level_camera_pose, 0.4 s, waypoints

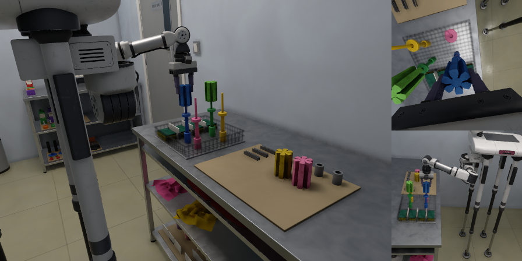R -59 218 1138, 0 100 1, -85 0 -52, 53. Base. Camera 471, -2 33 94, 100 5 0
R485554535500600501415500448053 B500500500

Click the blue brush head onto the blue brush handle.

R485553535501600501414501448041
